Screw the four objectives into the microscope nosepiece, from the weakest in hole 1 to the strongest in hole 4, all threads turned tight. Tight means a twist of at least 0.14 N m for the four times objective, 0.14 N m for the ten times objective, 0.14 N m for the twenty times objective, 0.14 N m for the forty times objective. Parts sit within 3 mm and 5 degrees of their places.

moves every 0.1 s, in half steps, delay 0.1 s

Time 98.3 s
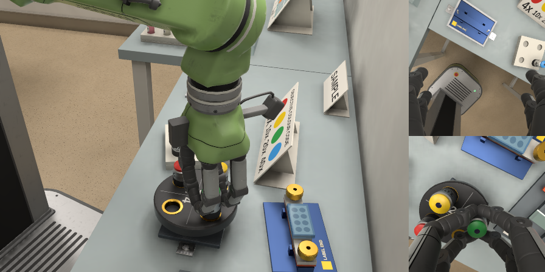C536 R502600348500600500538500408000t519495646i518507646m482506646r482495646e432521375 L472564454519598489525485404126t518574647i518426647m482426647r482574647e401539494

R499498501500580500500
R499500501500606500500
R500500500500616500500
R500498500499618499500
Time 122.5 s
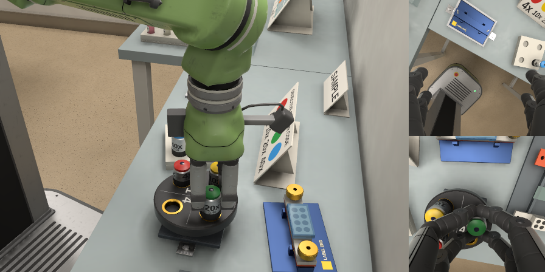C536 R502599348500600500482500402000t519494646i518506646m482506646r482494646e431522375 L472564454519598489525485404126t518574647i518426647m482426647r482574647e401540494

R499498501500620500500
R499496501499620499500
R499496501500618500500
R499498501500618500500
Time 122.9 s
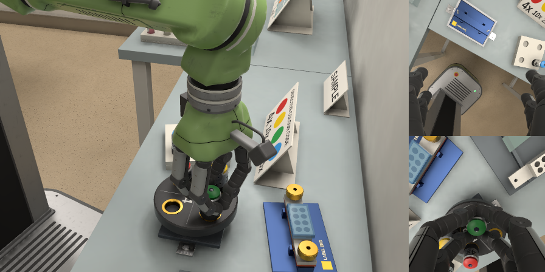C536 R502599348500600500412500453000t519494646i518506646m482506646r482494646e431525375 L472564454519598489525485404126t518574647i518426647m482426647r482574647e401540494

R499498501500618500500
R499496501500620500500
R499496501500620500500
R499498501500618500500
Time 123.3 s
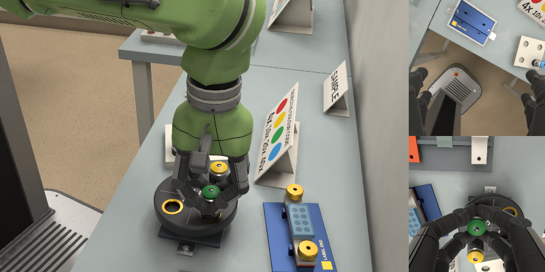C536 R502600348500600500408500539000t519494646i518506646m482506646r482494646e430526375 L472564454519598489525485404126t518574647i518426647m482426647r482574647e401540494

R499498501500620500500
R499496501500620500500
R499498501500618500500
R497498500500620500500
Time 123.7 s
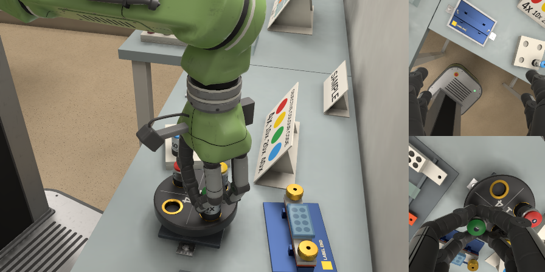C536 R502600348500600500473500596000t519494646i518506646m482506646r482494646e430528375 L472564454519598489525485404126t518574647i518426647m482426647r482574647e401540494

R497496500500620500500
R497498500500620500500
R497498500500620500500
R497496500500618500500
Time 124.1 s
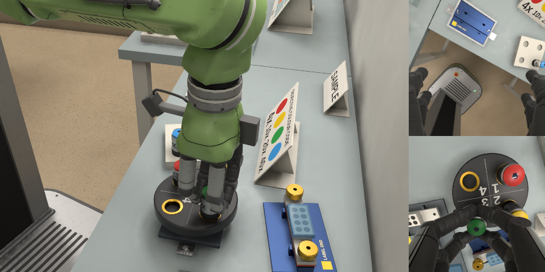C536 R502600348500600500558500582000t519494646i518506646m482506646r482494646e430528375 L472564454519598489525485404126t518574647i518426647m482426647r482574647e401540494

R497498500500618500500
R499498501501620499500
R497496500501620499500
R496496501500620500500
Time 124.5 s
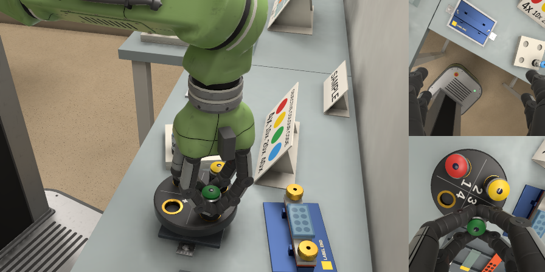C536 R502600348500600500600500506000t519494646i518505646m482506646r482494646e430529375 L472564454519598489525485404126t518574647i518426647m482426647r482574647e401540494

R497498503500618500500
R499498501500610500500
R497496503500570500500
R497498503500526500500
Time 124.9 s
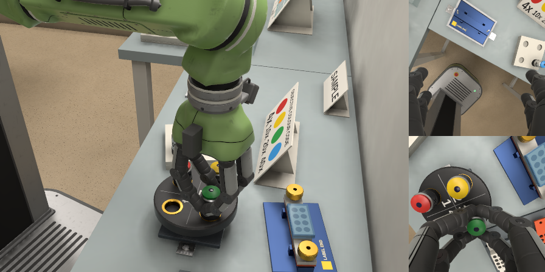C536 R502600348500600500573500431000t519494646i518505646m482506646r482494646e430529375 L472564454519598489525485404126t518574647i518426647m482426647r482574647e401540494

hold
hold
Rt499505498i500490496m500489495r500510496
R499496501t499500499i500497498m500496497r500503498
Rt499490501i500509500m500509500r500491500
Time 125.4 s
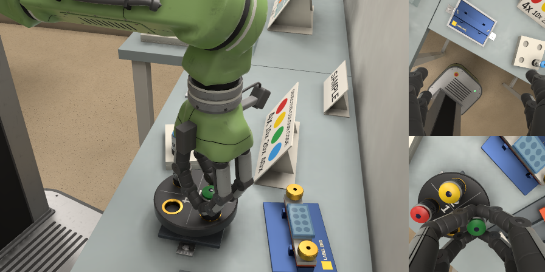C536 R502600348500600500569500428000t519493646i518506646m482506646r482494646e431529375 L472564454519598489525485404126t518574647i518426647m482426647r482574647e401540494

Rt500483500i500518500m500517500r500483500
Rt500483501i500519501m500519501r500481501
Rt500491501
Rt500497500i500505500m500505500r500495500
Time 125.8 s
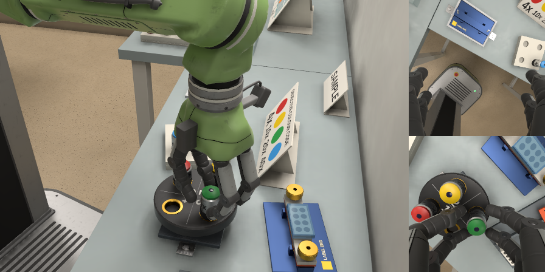C536 R502599348500600500569500428032t518476647i518524647m482524647r482476646e431529375 L472564454519598489525485404126t518574647i518426647m482426647r482574647e401540494

R497498500i500501500r500499500
hold
R497494500
R496488501500496500500
R497474500500474500500
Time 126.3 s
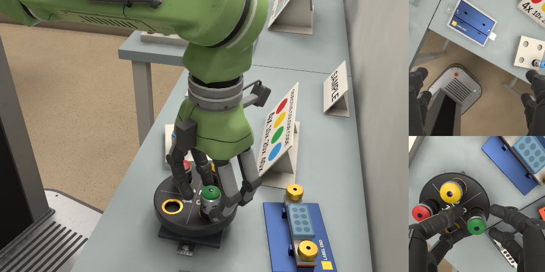C536 R502598348500600500570500429034t518475646i518525647m482525647r482475646e430529375 L472564454519598489525485404126t518574647i518426647m482426647r482574647e401540494

R497462500500446500500
R499450501500422500500
R500444500500408500500
R503444497500402500500
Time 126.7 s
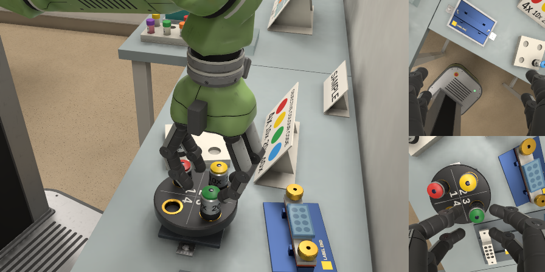C536 R502588348500600500597500474034t518475646i518525647m482525647r482475646e430528375 L472564454519598489525485404126t518574647i518426647m482426647r482574647e401540494

R506454495500400500500
R510494494500398500500
R512534492500398500500
R510552494500400500500
